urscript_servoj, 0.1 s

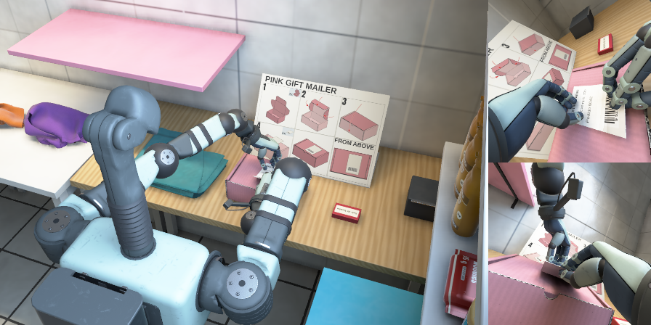R joints 106 1 9 105 -71 88 -56, 594 -71 908, 79 30 -54, 61 -29 73, 0, tips 13 33 103, 18 39 105, 3 43 104, -11 42 102. L joints 96 -13 44 20 22 -48 -58, 666 -60 898, -12 -8 -99, -66 75 2, 17, tips 13 -24 104, 17 -54 105, 3 -54 105, -11 -55 102. Torso joints 672. Base. Camera -438 -436 1920, 70 29 -65, 36 -93 -3
servoj([1.8510, 0.0175, 0.1620, 1.8306, -1.2343, 1.5312, -0.9689]) # right
rq_move(255) # right
set_thumb([0.013, 0.033, 0.103]) # right
set_index([0.018, 0.039, 0.105]) # right
set_middle([0.003, 0.043, 0.104]) # right
set_ring([-0.011, 0.042, 0.102]) # right
servoj([1.6820, -0.2253, 0.7733, 0.3458, 0.3927, -0.8418, -1.0202]) # left
rq_move(200) # left
set_thumb([0.013, -0.024, 0.104]) # left
set_index([0.017, -0.054, 0.105]) # left
set_middle([0.003, -0.054, 0.105]) # left
set_ring([-0.011, -0.055, 0.102]) # left
set_torso([0.672])
set_base([0.000, 0.000, 0.0000])

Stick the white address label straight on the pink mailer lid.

servoj([1.8484, 0.0218, 0.1681, 1.8310, -1.2300, 1.5315, -0.9728]) # right
set_thumb([0.014, 0.037, 0.102]) # right
set_index([0.017, 0.035, 0.103]) # right
set_middle([0.003, 0.041, 0.103]) # right
set_ring([-0.010, 0.041, 0.101]) # right
servoj([1.6298, -0.2748, 0.6811, 0.2579, 0.2921, -0.8787, -0.9153]) # left
set_thumb([0.012, -0.024, 0.104]) # left
set_index([0.017, -0.055, 0.105]) # left
set_middle([0.004, -0.055, 0.105]) # left
set_base([0.000, 0.000, -0.0001])
